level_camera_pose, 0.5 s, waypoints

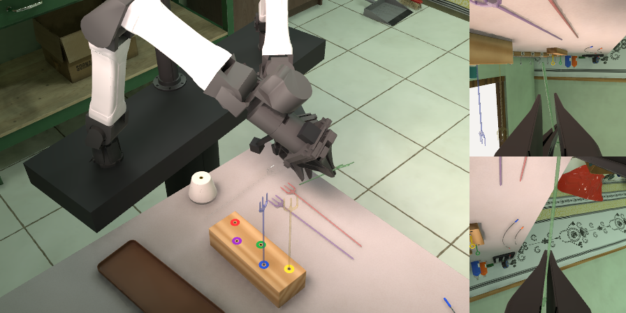R 154 708 740, 78 58 -24, 51 -37 77, 2. L 119 781 811, 32 29 -90, 93 8 35, 15. Camera 874, -2 67 74, 100 3 0
R539677435578558476551463577002 L530695453532529410593508535015

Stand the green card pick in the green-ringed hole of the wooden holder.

R526672428583543465548474584000 L530690454524541412595510530015
